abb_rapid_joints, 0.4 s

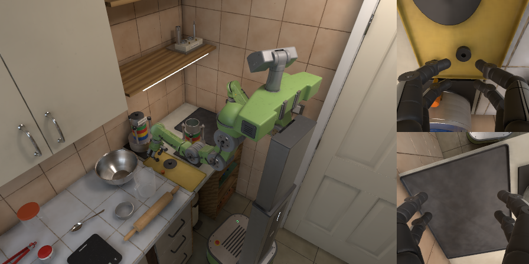R joints 15 -29 92 53 112 156 12, 444 -295 190, 0 0 -100, 8 100 0, 105, tips 19 -61 146, 18 61 146, -18 61 147, -18 -61 147. L joints 5 14 41 41 148 99 65, 647 248 57, 23 4 -97, -18 98 0, 36, tips 18 26 147, 18 -26 147, -18 -26 147, -18 26 146. Torso joints 838. Base. Camera -390 875 1221, 54 -55 -63, -71 -71 0
T_ROB_R: MoveAbsJ [14.8,-28.9,91.6,53.2,112.4,156.3,12.2], vmax, fine, tool0;
T_ROB_R: g_MoveTo 105.4;
T_ROB_R: Set_thumb [18.8,-60.8,146.3];
T_ROB_R: Set_index [18.4,60.6,146.5];
T_ROB_R: Set_middle [-18.4,61.0,147.2];
T_ROB_R: Set_ring [-18.4,-61.0,146.8];
T_ROB_L: MoveAbsJ [4.5,14.3,40.9,41.3,148.1,99.2,65.3], vmax, fine, tool0;
T_ROB_L: g_MoveTo 36.0;
T_ROB_L: Set_thumb [18.4,25.9,147.0];
T_ROB_L: Set_index [18.4,-26.1,146.6];
T_ROB_L: Set_middle [-18.4,-26.1,146.7];
T_ROB_L: Set_ring [-18.4,26.3,146.4];
Set_torso [837.8];
Set_base [0.0,0.0,0.0];

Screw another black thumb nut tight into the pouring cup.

T_ROB_R: MoveAbsJ [14.9,-29.0,91.6,53.3,112.4,156.3,12.2], vmax, fine, tool0;
T_ROB_R: g_MoveTo 105.6;
T_ROB_R: Set_thumb [18.4,-61.2,146.2];
T_ROB_R: Set_index [18.4,60.9,147.3];
T_ROB_R: Set_middle [-18.4,61.4,147.1];
T_ROB_R: Set_ring [-18.4,-61.7,146.7];
T_ROB_L: MoveAbsJ [4.6,15.3,36.6,40.7,150.7,93.4,67.8], vmax, fine, tool0;
T_ROB_L: g_MoveTo 26.8;
T_ROB_L: Set_thumb [18.4,19.9,147.0];
T_ROB_L: Set_index [18.4,-21.2,146.6];
T_ROB_L: Set_middle [-18.4,-21.2,146.7];
T_ROB_L: Set_ring [-18.4,18.2,146.4];
Set_base [0.2,0.2,0.0];
